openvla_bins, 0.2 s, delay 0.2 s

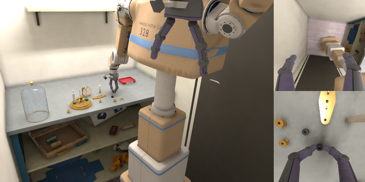R -178 -4 1581, -3 91 42, -62 -34 70, 14, tips 0 -15 146, 0 15 146. L 93 -70 481, -3 90 43, -64 -35 68, 126, tips 0 75 146, 0 -74 147. Base. Camera 1507, 4 -90 -43

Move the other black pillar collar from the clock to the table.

128 129 129 128 128 128 1 128 127 128 128 130 129 128 128 128 128 128 128 255 128 128 128 128 128 128 128 128 128
